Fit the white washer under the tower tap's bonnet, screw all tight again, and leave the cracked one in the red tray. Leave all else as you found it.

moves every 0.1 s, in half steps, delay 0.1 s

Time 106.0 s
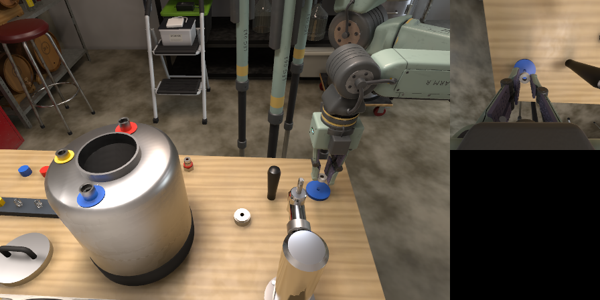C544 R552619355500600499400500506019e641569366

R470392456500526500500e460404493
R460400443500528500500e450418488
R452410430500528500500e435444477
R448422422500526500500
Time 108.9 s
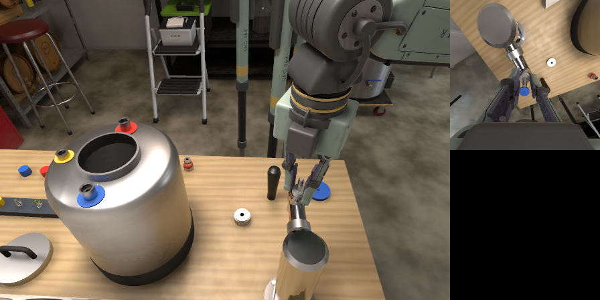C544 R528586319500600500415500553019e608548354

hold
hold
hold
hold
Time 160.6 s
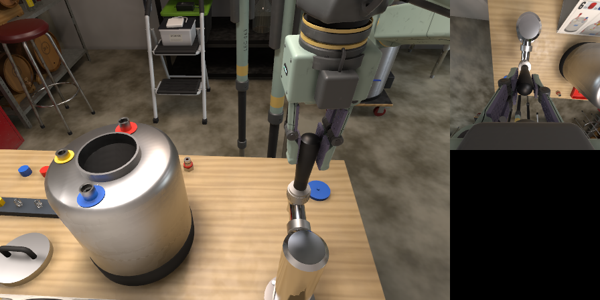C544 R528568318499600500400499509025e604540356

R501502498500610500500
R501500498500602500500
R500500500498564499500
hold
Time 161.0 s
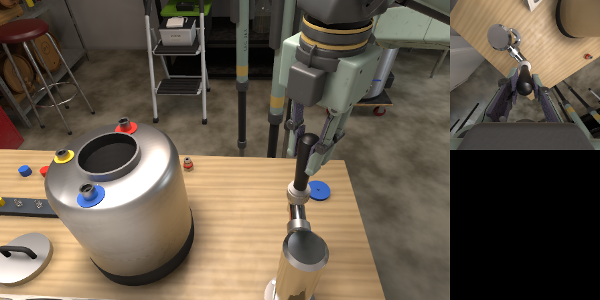C544 R528569319500600500437499577025e603544354

hold
hold
R501500498500494500511
R501500498500482500500
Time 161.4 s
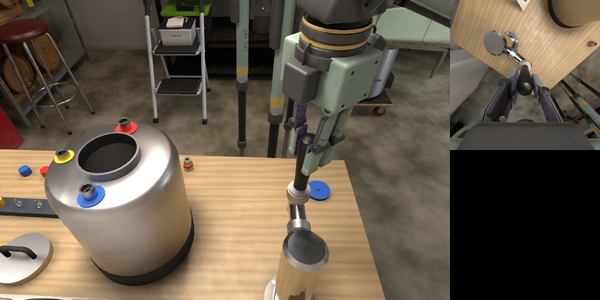C544 R528569319500600500445500583025e603545354

R500500500498446499500
R500500500498410499500
R500500500500394500500
R500500500500390500500
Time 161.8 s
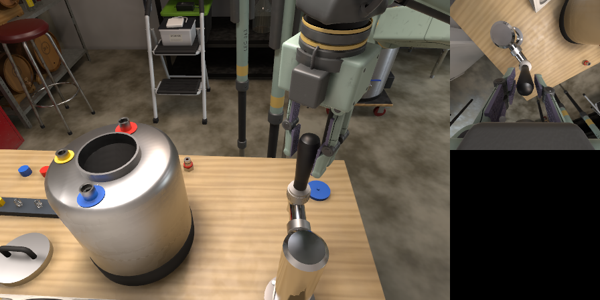C544 R528569318500600500417500556036e603542355

R500500500500390500500
R500500500500388500500
R500500500500390500500
R500500500500388500500
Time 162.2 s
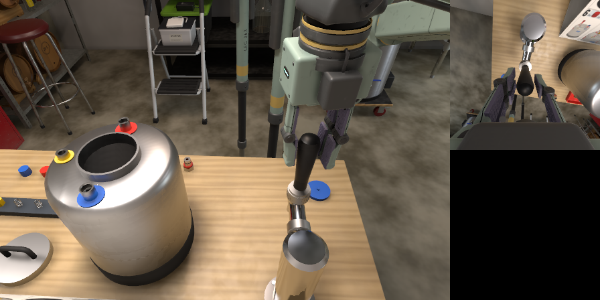C544 R528569318500600500402500478036e604538357

R500500500499388502500
R500500500499388502500
R500500500500390500500e500482510
R500500500500388500500e499492504
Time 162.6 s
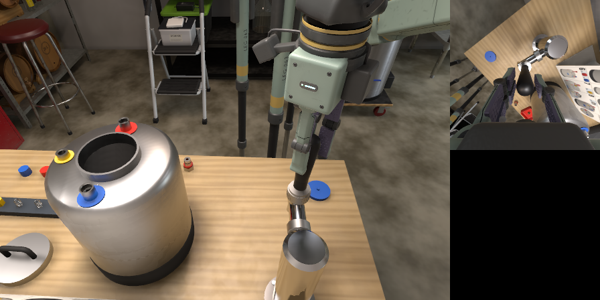C544 R528569318500600500449500414036e605532360

R500500500500388500500e501502498
R500498500500388500500e501502498
R500500500500388500500e500498503
R500500500500390500500e500502500
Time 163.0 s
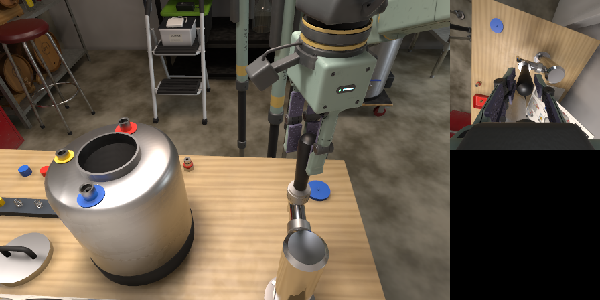C544 R528569318500600500530500405036e604532360

R500500500500390500500
R500500500500388500500e501502498
R500500500500388500500
R500500500500390500500e501508496
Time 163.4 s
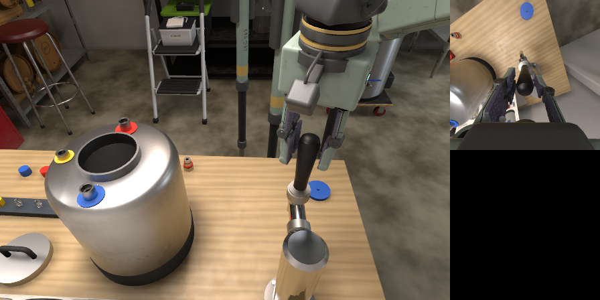C544 R528569318500600500591500457036e604531360

R500500500500390500500
R500502500500388500500e501504498
R500500500500388500500e500502500
R500500500500390500500e499498502
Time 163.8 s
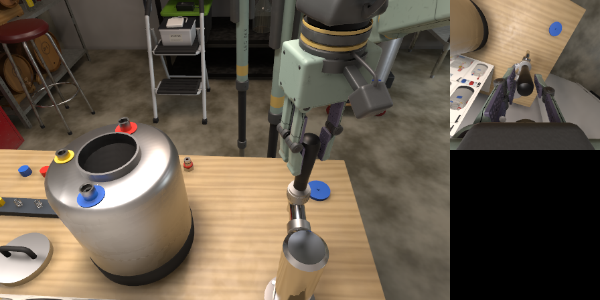C544 R528569318500600500592500538036e605531360

R500500500500390500500e500500500
R500498500500388500500
R500500500500388500500
R500500500500396500482e498476513
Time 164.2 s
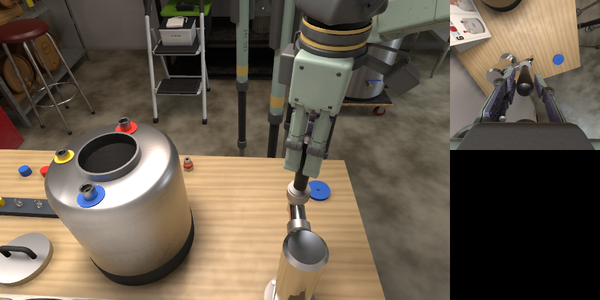C544 R528569318500600500535500594036e605531361

R500500500500428500500
R500500500500468500500
R500500500500504500500
R500500500500534500500
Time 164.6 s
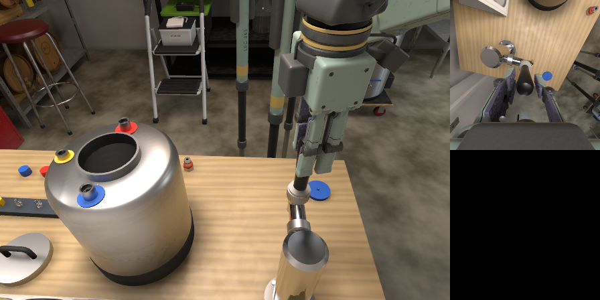C544 R528569318500600500482500598036e604527363

R500500500500568500500
R500500500500596500500
R500500500500606500500
R500500500500612500491
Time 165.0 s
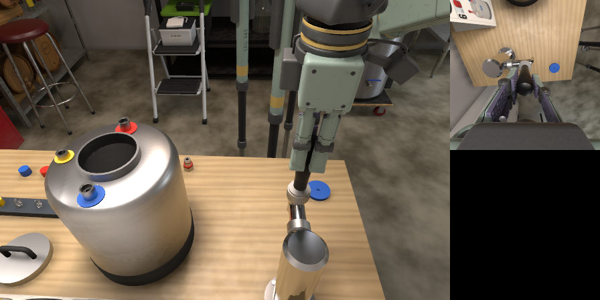C544 R528569318500600500527500596025e605530361

R500500500500610500500
R500500500500612500500e497532483
R500500500500610500500
R500500500500612500500
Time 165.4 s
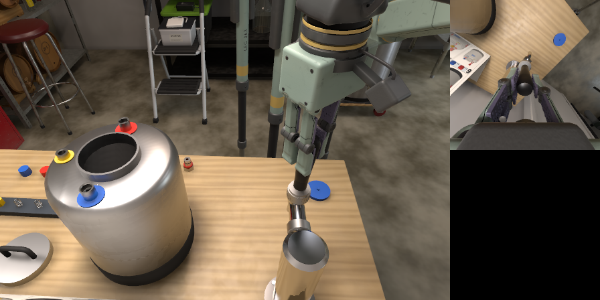C544 R528569318500600500589500546025e604536358

R500500500500610500500
R500500500500610500500
R500500500500610500500e498500499
R500500500500610500500
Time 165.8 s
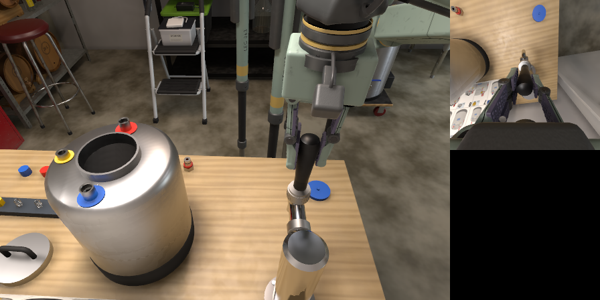C544 R528569318500600500594500466025e604541355

R500500500501610498500e497504498
R500500500501610498500e499496502
R500500500500610500500
R500500500500612500500e500506497
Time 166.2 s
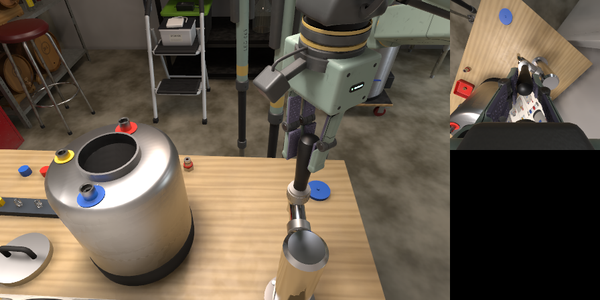C544 R528569318500600500540500408025e604541355

R500500500500610500500e500494503
R502500501500608500500
R502500501500612500500e500506497
R500500500500612500500e502496501
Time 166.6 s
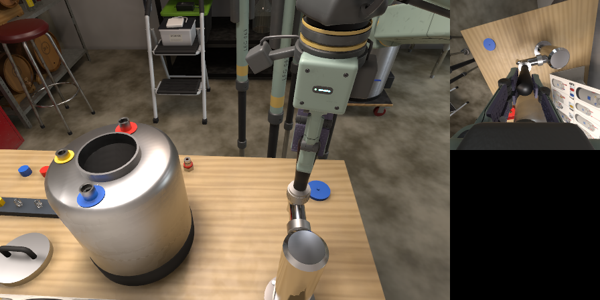C544 R528569318500600500460500408025e604541355

R500500500500610500500
R500500500500610500500e499496502
R500500500500612500500e502494504
R502500501500612500500
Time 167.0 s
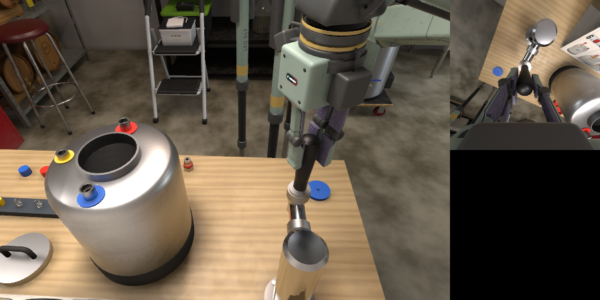C544 R528569318500600500405500468025e604541355

R500500500500612500500e500502500
R500500500500610500500e500494503
R500500500500610500500
R500500500500604500500
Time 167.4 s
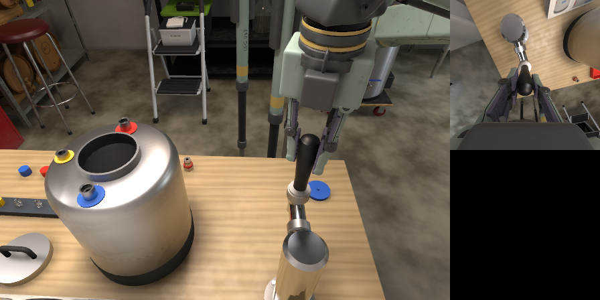C544 R528569318500600500412500547025e604541356

R500500500500566500500
hold
R500500500500504500500
hold
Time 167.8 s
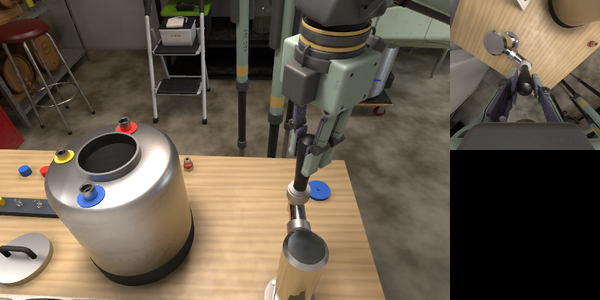C544 R528569319500600500445500583025e603543354

R500500500500500500511
R500500500500494500500
R500500500500482500500
R500500500500446500500
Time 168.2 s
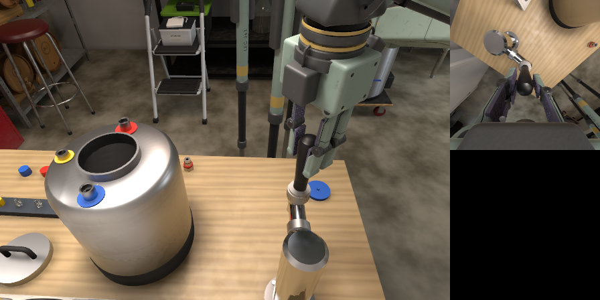C544 R528569318500600500442500582034e603543355

R500500500500412500500
R501500498500396500500
R500500500500390500500
R500500500500388500500
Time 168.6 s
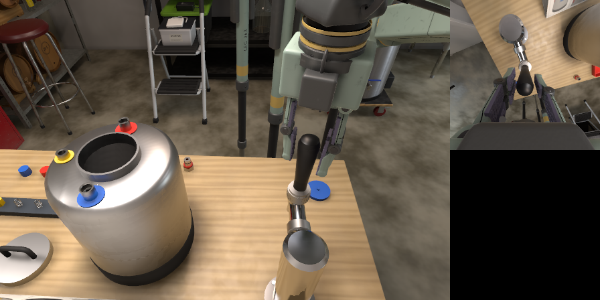C544 R528569318500600500405500531036e604540356

R500500500500390500500
R500500500500390500500
R500500500500390500500
R500498500500390500500
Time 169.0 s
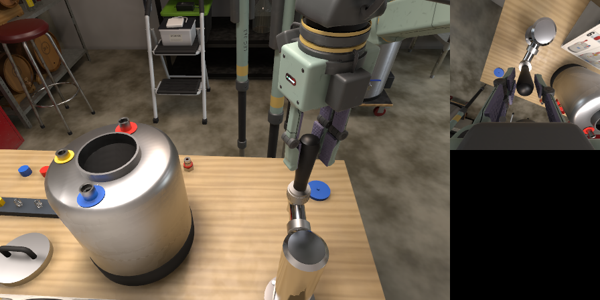C544 R528569318500600500412500452036e604535358

R500498500500390500500e501490506
R500500500500392500500
R501502498500390500500e501504498
R500500500500392500500
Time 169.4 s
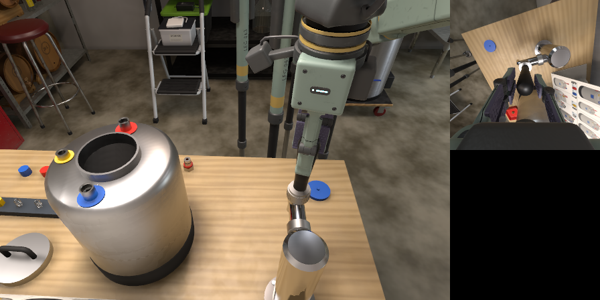C544 R528569318500600500475500403036e604531360

R500500500499392502500e501502498
R500498500498390499500e501502498
R500500500500392500500e500498500
R500500500500392500500e500500500
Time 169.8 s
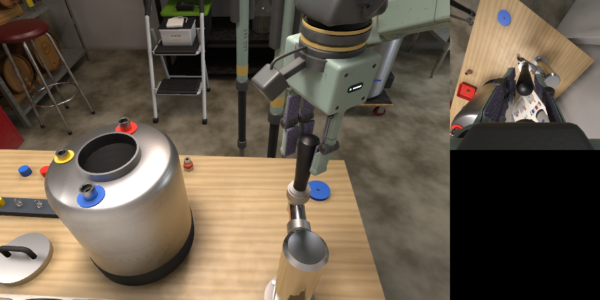C544 R528569318500600500553500415036e605532360

R500500500500396500482
R500500500500428500500e500498500
R500500500500466500500e500512493
R500502500500506500500e500524487
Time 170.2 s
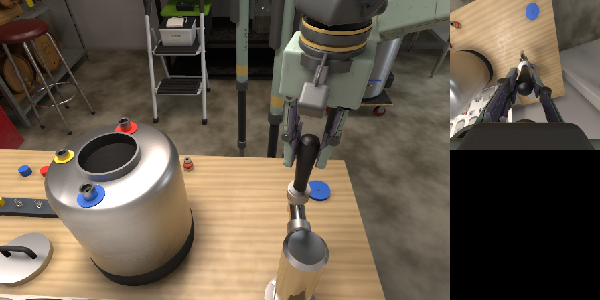C544 R528569318500600500592500462026e605531360

R500502500500534500500e498522489
R500502500500566500500
R500502500500594500492e499516492
R500502500500608500500
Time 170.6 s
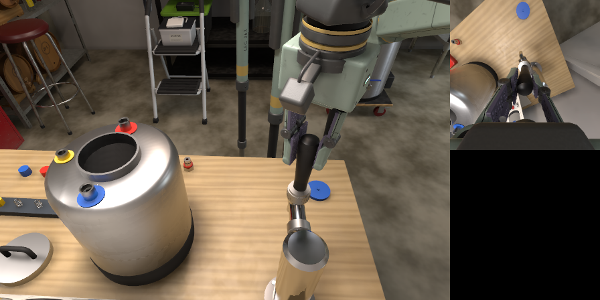C544 R528569318500600500575500434025e604535358

R500502500500610500500
R500502500500608500500
R500502500500608500500
R500502500500608500500
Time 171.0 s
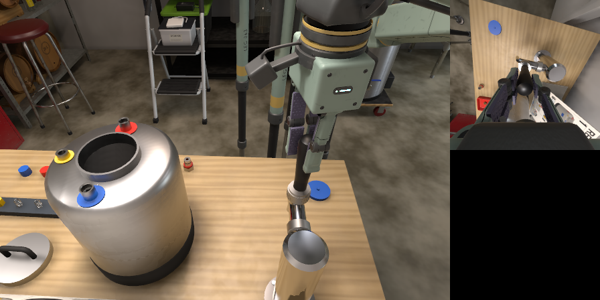C544 R528569318500600500504500400025e604540356

R500502500500608500500e498508496
R500502500500606500500e500500500
R500502500500608500500e504490505
R500502500500610500500
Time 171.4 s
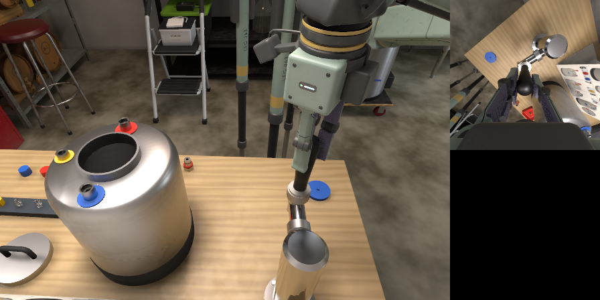C544 R528569318500600500432500427026e603542355

R500500500500612500500e500506497
R500500500501610498500e500494503
R502500501500610500500
R500500500500610500500e500506497
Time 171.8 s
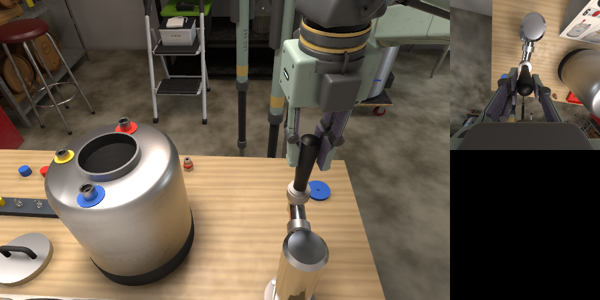C544 R528569318500600500400500499026e604541355

R500500500500610500500e499494502
R500500500500610500500
R500500500500604500500
R500500500500566500500
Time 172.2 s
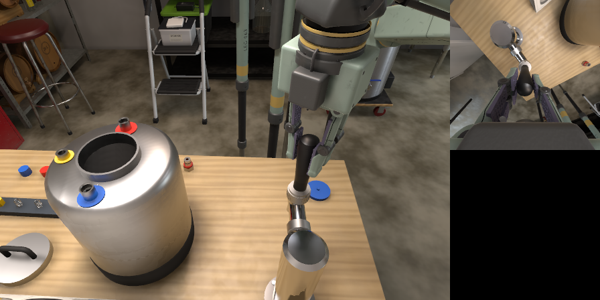C544 R528569318500600500429500570026e604541355

hold
R500500500500508500500
hold
R500500500500502500500
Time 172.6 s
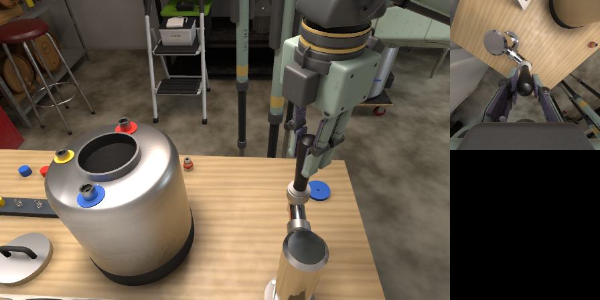C544 R528569318500600500444500583025e603543354

R500500500500500500511
R500500500500496500500
R500500500500484500500
R500498500500450500500
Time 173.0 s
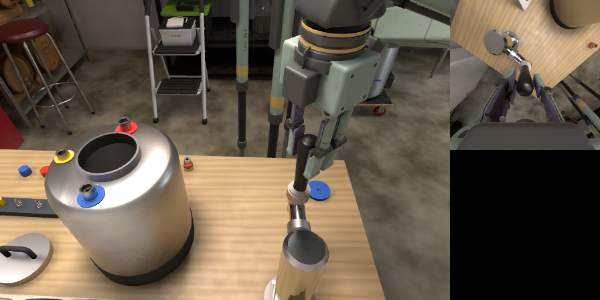C544 R528569318500600500442500581036e603543354

R500498500500414500500
R500500500500398500500
R500500500500394500500
R500500500500394500500
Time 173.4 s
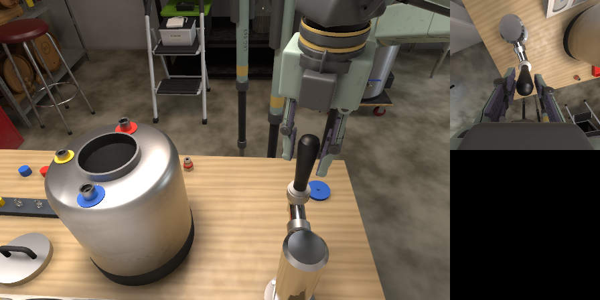C544 R528569318500600500405500531036e604540356

R500500500500402500482
R500500500500428500500
R500500500500468500500
R500500500500504500500
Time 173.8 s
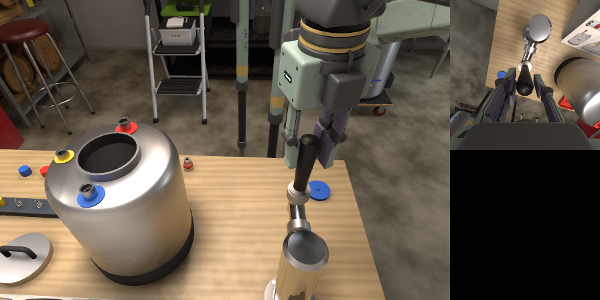C544 R528569318500600500404500472030e604536358

R500500500500534500500
R500500500500566500500
R500500500500590500500
R500500500500604500500
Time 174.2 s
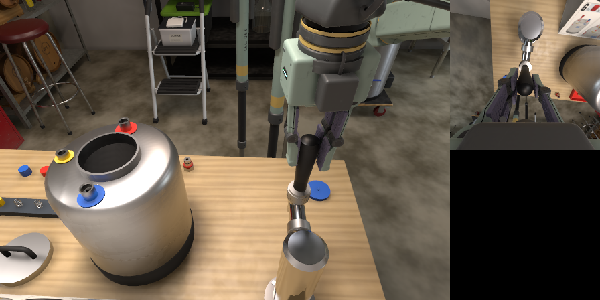C544 R528569318500600500400500504026e604537357

R500500500500604500490
R500500500500606500500
R500500500500598500500
R500500500500564500500
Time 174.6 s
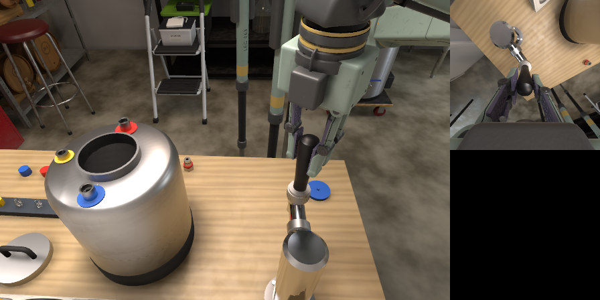C544 R528569318500600500429500571026e603542355

hold
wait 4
R500500500500502500510
hold
hold
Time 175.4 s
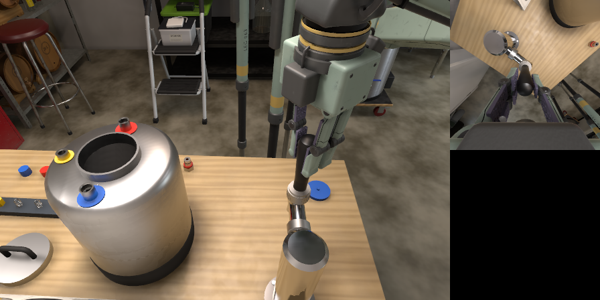C544 R528569318500600500444500583025e603543354

hold
hold
hold
hold
